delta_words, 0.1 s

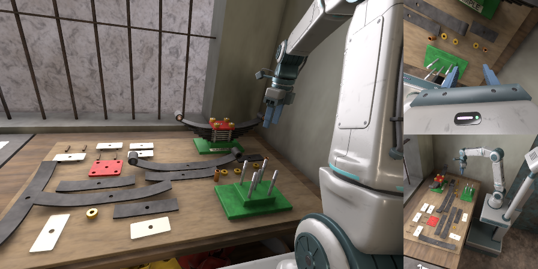R 270 229 623, 0 100 0, 70 0 71, 57. Base. Camera 462, 5 44 90, 99 -11 0

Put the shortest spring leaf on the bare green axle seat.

R down 29 away 16 ccw 10 B500500500
